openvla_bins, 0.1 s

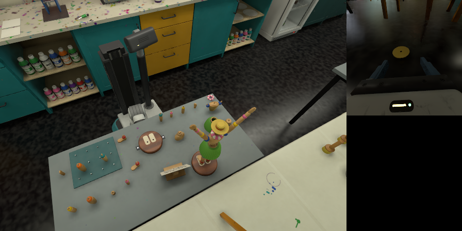R 51 787 1424, 67 74 -1, -66 60 -45, 89. Base. Camera 1662, 1 -57 -82

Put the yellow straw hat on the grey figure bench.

134 132 129 130 129 129 206 128 128 128
